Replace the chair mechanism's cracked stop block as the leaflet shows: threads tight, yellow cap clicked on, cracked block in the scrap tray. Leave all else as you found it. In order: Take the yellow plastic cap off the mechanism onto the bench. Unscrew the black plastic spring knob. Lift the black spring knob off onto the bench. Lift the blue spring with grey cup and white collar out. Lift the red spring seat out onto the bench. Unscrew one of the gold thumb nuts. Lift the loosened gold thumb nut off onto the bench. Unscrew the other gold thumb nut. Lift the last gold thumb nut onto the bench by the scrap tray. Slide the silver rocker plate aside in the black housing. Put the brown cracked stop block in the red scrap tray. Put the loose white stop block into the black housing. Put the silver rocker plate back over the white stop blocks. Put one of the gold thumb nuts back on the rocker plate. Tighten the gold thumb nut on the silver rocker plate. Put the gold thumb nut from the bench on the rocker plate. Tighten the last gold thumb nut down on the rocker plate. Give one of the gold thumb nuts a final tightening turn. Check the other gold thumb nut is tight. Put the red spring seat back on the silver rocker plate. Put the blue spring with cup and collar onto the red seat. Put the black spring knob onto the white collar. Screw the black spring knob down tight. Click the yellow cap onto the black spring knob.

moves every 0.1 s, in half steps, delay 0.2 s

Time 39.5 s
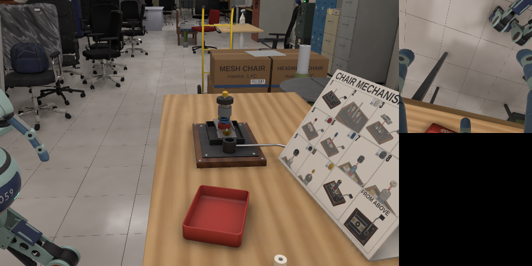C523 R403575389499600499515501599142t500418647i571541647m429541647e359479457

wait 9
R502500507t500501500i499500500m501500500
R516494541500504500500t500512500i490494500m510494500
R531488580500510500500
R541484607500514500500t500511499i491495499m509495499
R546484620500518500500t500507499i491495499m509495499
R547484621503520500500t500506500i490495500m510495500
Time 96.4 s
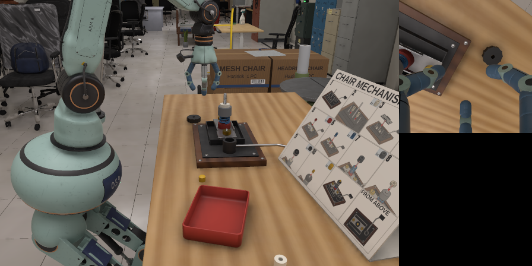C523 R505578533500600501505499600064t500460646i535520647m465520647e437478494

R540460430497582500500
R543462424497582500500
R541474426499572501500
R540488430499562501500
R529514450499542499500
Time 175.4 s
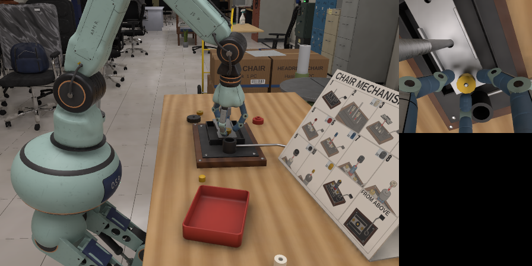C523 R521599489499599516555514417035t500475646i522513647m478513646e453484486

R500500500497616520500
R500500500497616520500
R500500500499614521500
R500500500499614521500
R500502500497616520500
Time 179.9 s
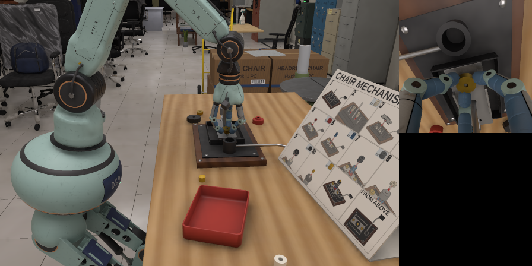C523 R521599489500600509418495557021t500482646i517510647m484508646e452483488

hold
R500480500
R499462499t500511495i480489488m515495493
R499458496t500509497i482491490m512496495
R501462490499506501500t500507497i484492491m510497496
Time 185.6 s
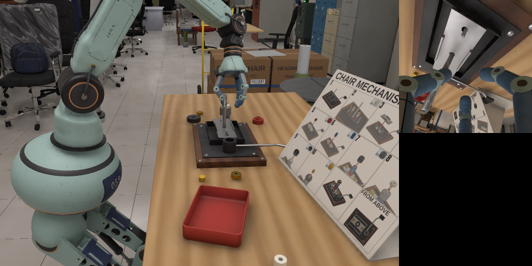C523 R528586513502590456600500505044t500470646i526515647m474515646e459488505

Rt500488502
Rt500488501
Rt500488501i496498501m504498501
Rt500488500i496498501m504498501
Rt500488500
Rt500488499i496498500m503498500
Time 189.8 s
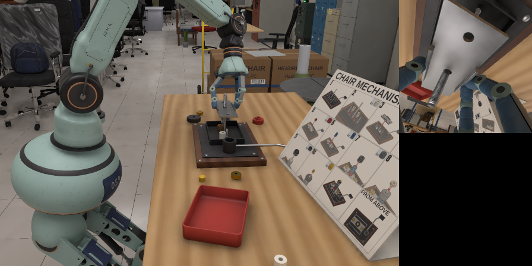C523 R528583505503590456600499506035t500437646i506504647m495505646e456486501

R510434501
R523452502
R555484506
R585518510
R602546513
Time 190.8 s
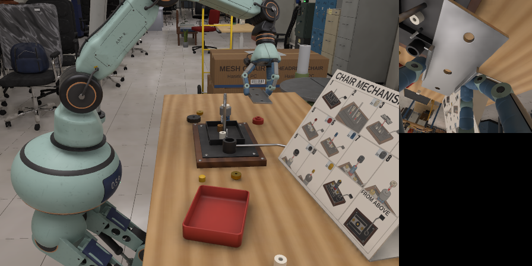C523 R553575508502590456600501505035t500437646i506504647m495505646e475501507

R547610506
R528606505
R513576501
R503544500
R499524501
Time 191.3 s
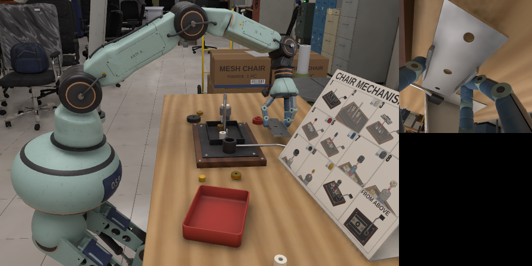C523 R572606511502590456600500506035t500437646i506504647m495505646e492524513

R499514501
R500506500
Ri473483476
hold
hold
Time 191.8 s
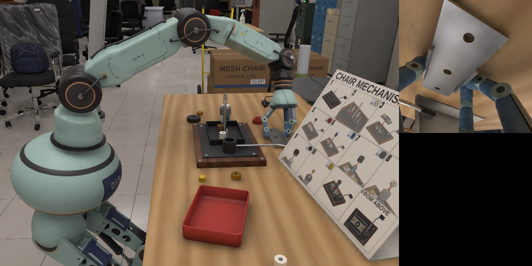C523 R572613511503590456600500506035t500437646i505504646m495505646e493526513

R500504500t500498502i502500500m498500500
Rt500497501
Rt500498502
Rt500496501
Ri503499502
Rt500493499i505499503
Rt500491498i505498503
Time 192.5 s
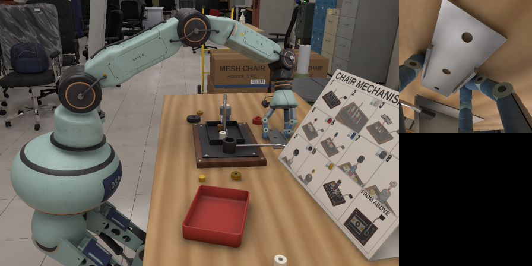C523 R572613511503590456600500506041t500432648i505504645m492505647e493527513

R499502499t500491498i507498503
Rt500493499i508499504
Rt500494499i510499504
Rt500494498i510499503
Rt500493498i511499503
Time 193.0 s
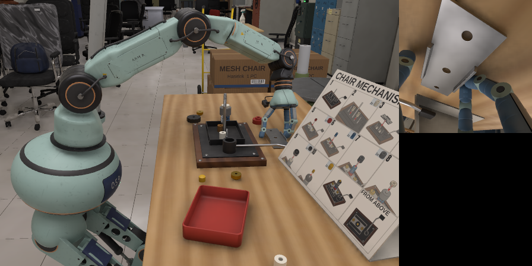C523 R572613510503590456600500506049t500419646i506504647m492505647e493526513

R500500500t500505501i499499500m489506500
R504476501t500527502m487507499
R504448501500502500500t500526502i498500499m488507500
R489424503503510494500t500522500
R469414506507520490500t500516499
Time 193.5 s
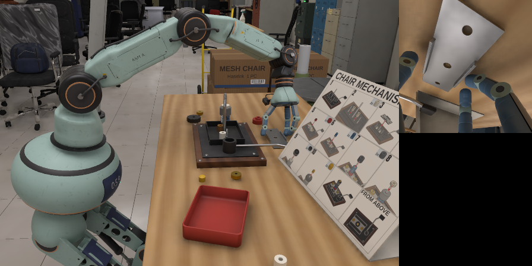C523 R573609511503590456600500506048t500430647i507503647m483510646e493526513

R445410508510528487500t500515500
R427412510510534484500t500512500
R414416511511540483500t500512500
R408422511512542484500t500512500
R404432510514544486500t500512500
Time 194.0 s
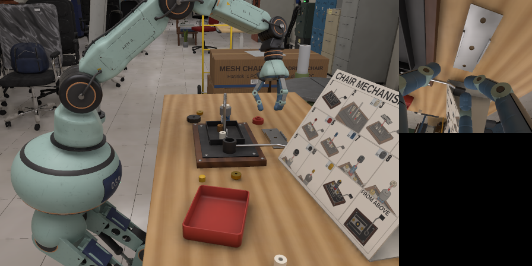C523 R563589512504592461599490486035t500454647i505503646m479512647e481507509

R398438510514546486500t500512500
R393446510514544486500t500506500i504502501m501500500
R391460509514542488500t500507500i516509500m499500500
R397486506511538491500t500505500
R412516501510532493500m499500500
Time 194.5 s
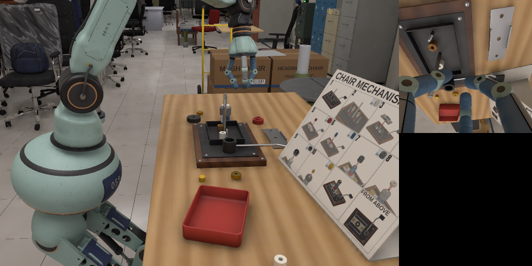C523 R533570516507596472580478444025t500471647i507504647m479512647e456486501

R443554498510526496500
R472584492507520498500
R491592489503510500500
R500582489
R501556493
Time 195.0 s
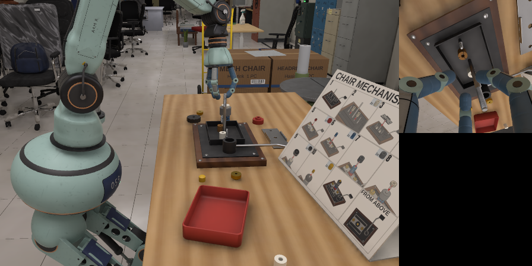C523 R517582515506597478563479425033t500476647i521512646m478512647e443479496

R500530497
hold
R500502500
hold
hold
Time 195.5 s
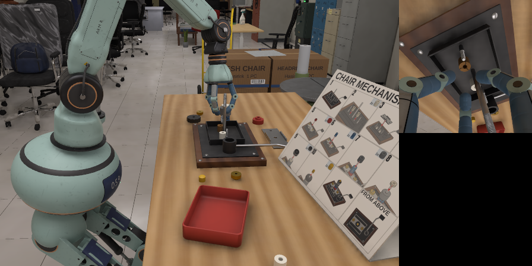C523 R517593514506597479563479425033t500476647i521512646m478512647e448482498

R503528494
R506554491
R506556494
R501544499
R499532499
R499522499
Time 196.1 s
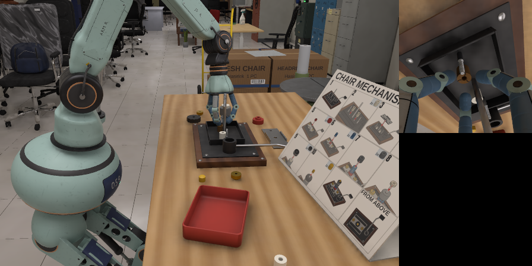C523 R518602513506597479563480425033t500476647i521512646m478512647e453484499

R500510500
hold
hold
Rt500505500i496498500m505497500
hold
Rt500505500i496498500
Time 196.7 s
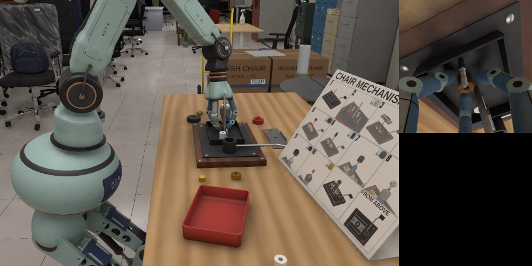C523 R518606513506597479563479425033t500476647i521512646m479512647e456486500

Rt500505500i496497500m505497500
Rt500505500i496497500m505497500
Rt500505500m505497500
Rt500501500i499499500m502499499
Rt500505497i493496496m508496495
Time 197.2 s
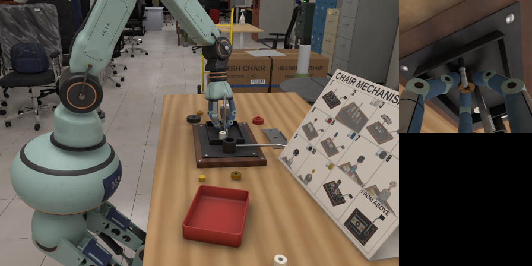C523 R518606513506597479563480425019t500483647i516509647m485509647e456486500

Rt500510495i488493493m513493492
R500502500500502500500t500513493i485492491m515491491
R500498500t500512494i486493492
R500480500
R500462500
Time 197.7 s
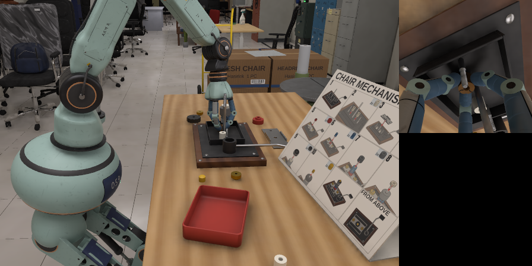C523 R518606513506597479562480425016t500484646i515508646m486508646e456486500

R499458501
R499458504
R500458506
R499456507
R497434509500500500500
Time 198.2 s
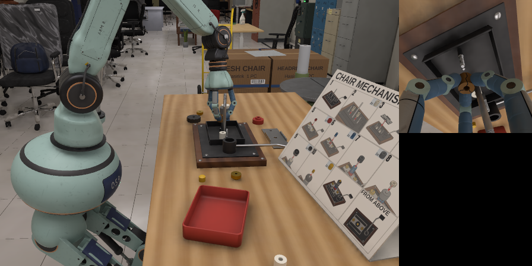C523 R517596513506597479562479425016t500485646i515508645m486508646e451483498

R496406507
R493390490
R492392468501500501500
R493406438
R493430412
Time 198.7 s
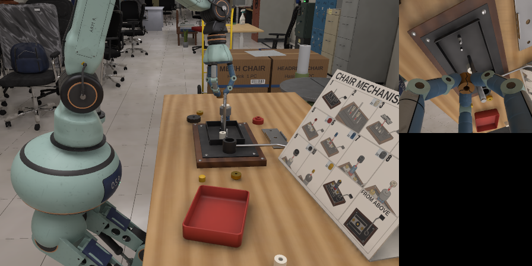C523 R516574513507598479562479425016t500485646i515508645m486508646e441479494

R493456393500500500500
R494476383
R494492377
R497504377499500501500i486494494m514491492
R495514376
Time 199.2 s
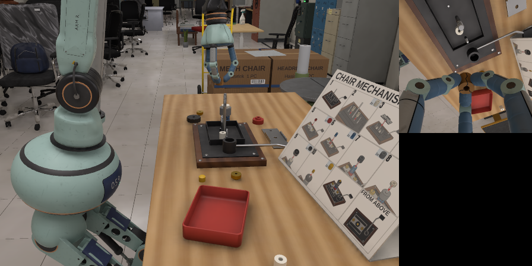C523 R514560487507598481562481424016t500485646i515508645m486508646e427475489

R495520378500500500500
R495526378
R495532378
R497538383
R497540383
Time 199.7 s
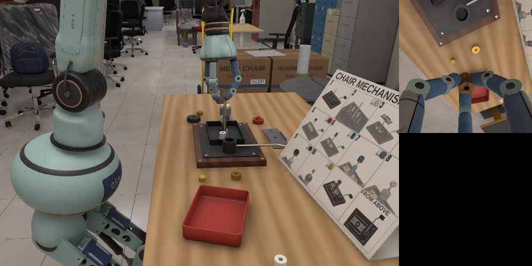C523 R512564454506598482563482424016t500485646i514508646m486507646e429476489

R498544381500500500500
R497550383
R495554387
R497558391
R497566394
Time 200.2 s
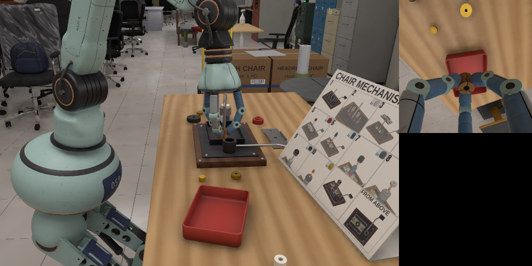C523 R511575423505598483563484424016t500485646i514508646m486507646e441479481

R497570400
R497568425500502500500
R496562452
R498546479
R500528494
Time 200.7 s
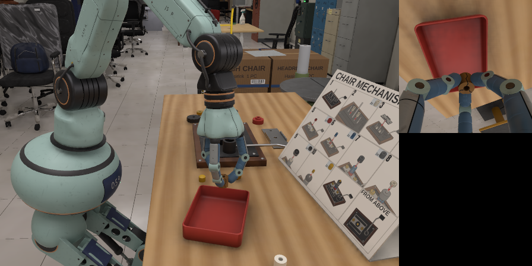C523 R511592399505599484563484424016t500485646i514508646m486507646e453488465

R500512500
R500504500
hold
hold
R497510503
R492522506
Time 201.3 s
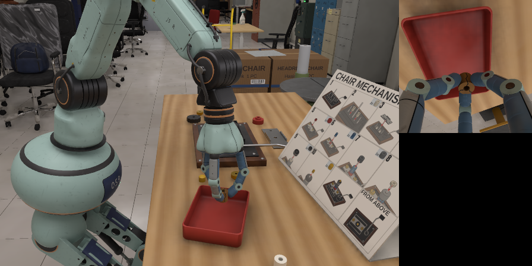C523 R510597397505598483563484424016t500485646i514508646m486507646e456491462

R490534507
R490542507
R494546506
R499542501
R500526500
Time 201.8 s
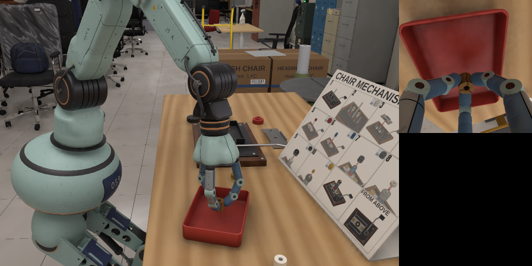C523 R508605399505598483563484424016t500485646i514508646m486507646e457492461

hold
hold
hold
R500502500
R500508500i486493492m514492492
R500510500
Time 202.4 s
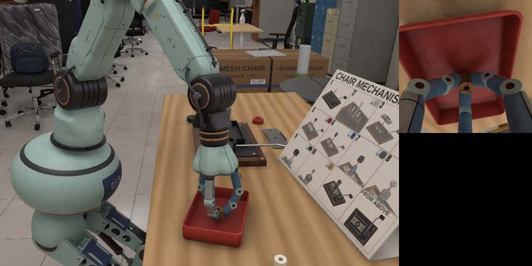C523 R508610399505598483563484424016t500485646i514508646m486507646e459494459

R500510500
R500512500
R500500500
hold
hold
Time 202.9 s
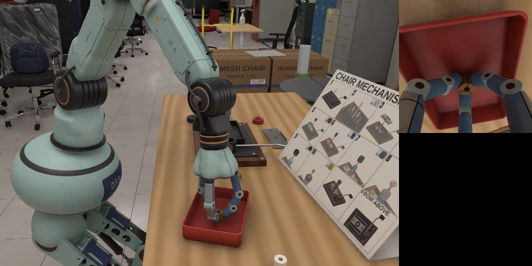C523 R508612399505598483563483424016t500485646i514509646m486508646e460494459

hold
hold
hold
R500500500499498499500t500508496i490494495m511494495
Rt500503499i497498499m504498499
R500500500499498501500t500499500i501501500m499500500
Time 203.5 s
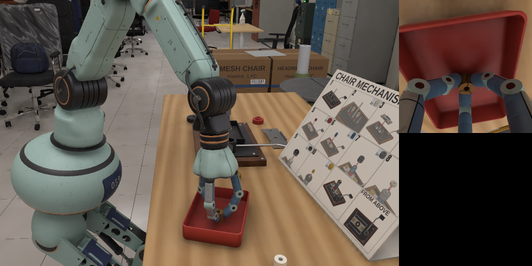C523 R509611399505598483563484424016t500485646i514509646m486508646e460494459

R500498500t500497500i503502500m497501500
R500484500500498500500t500495500i504502500m496502500
R500466500t500492500i507504500m494504500
R500450500i505502500
R503442497
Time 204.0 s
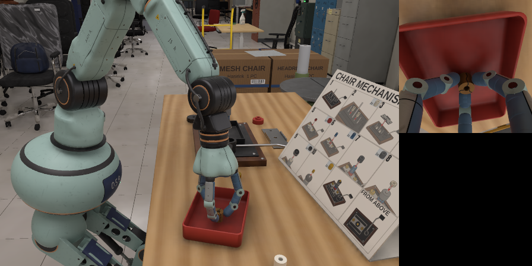C523 R509610399505598482564483425022t500482646i517510646m483509647e459493459

R512444484500504500500m499501500
R524450467500508500500
R543466444499512501500i500500501
R558478423497516500500
R567492411497520500500
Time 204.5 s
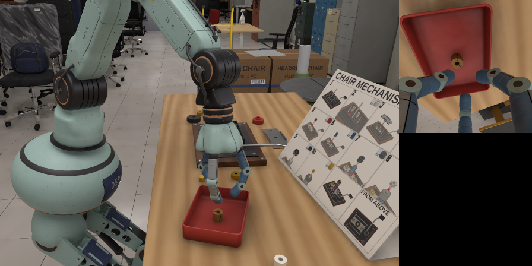C523 R511596396505598482562483423034t500475646i521512646m478512647e456491461

R568502410496522499500
R568512413496520499500
R564518417496516499500
R550528434496512499500
R533532454497510497500
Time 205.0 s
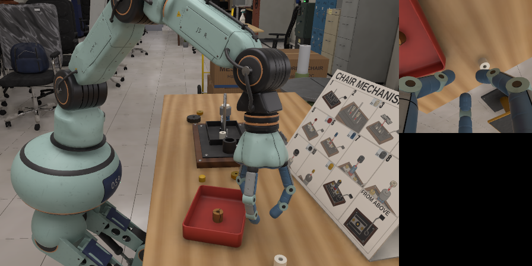C523 R528594373501598479547481414034t500475646i521512647m478512647e469509446

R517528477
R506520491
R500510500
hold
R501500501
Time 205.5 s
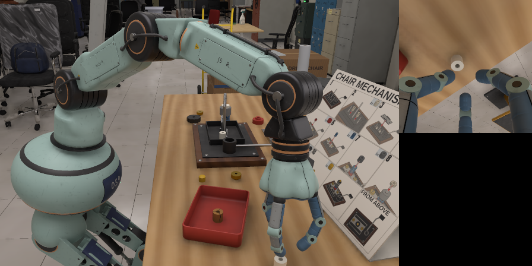C523 R536600363501598478541480411034t500475646i521512647m478512647e475525437

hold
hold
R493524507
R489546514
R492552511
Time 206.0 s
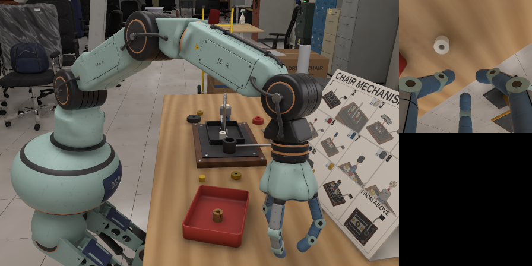C523 R536601363501597478541479411034t500475646i521512647m478512647e475524438

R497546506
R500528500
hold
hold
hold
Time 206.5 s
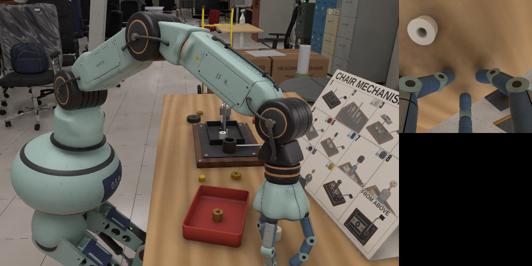C523 R534612365501598478541479411034t500475646i521512647m478512647e475525438

R500480500
R500460500
R500448500
R500448500
R500466500
